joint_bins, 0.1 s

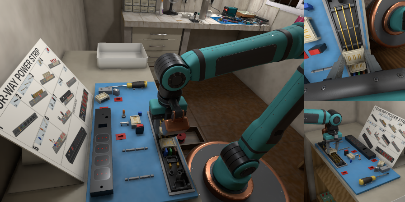R joints -8 -15 118 0 80 -89, 477 60 59, -6 0 -100, -99 -12 6, 50. Camera 601 490 514, -12 -78 -61, -99 8 9

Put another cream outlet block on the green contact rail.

128 128 129 128 127 128 86
